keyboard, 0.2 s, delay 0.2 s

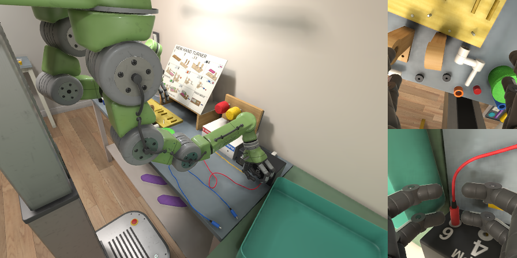R 325 588 511, 35 84 -42, -52 54 66, 19, tips 18 -17 131, 18 18 131, -18 17 131, -18 -17 131. L -190 448 966, 0 100 0, 88 0 -47, 126, tips 18 74 147, 18 -74 147, -18 -74 147, -18 74 147. Base. Camera 635, 4 56 83, 100 -7 0

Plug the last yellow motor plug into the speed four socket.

R> a7 r5 w2 i4 e6 j2 x1
